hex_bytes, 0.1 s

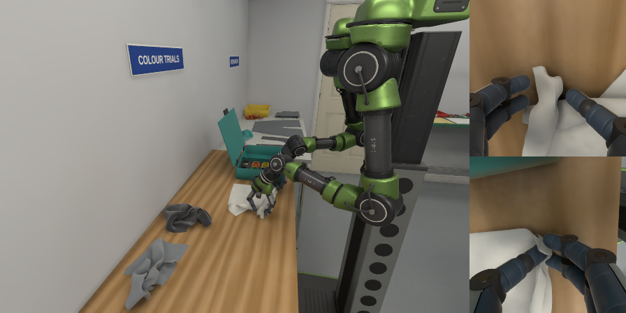R 213 606 1069, 0 100 1, 96 1 -28, 0, tips 0 -9 145, 12 4 147, -12 3 147. L 109 606 871, 0 100 0, -93 -1 37, 37, tips 0 28 145, 12 -26 146, -12 -27 146. Base. Camera 1494, 0 38 92, 100 0 0

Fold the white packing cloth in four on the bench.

800800800800800800FFF800800800800800800800800800800800800800800800B64800800800800800800800800800800800800
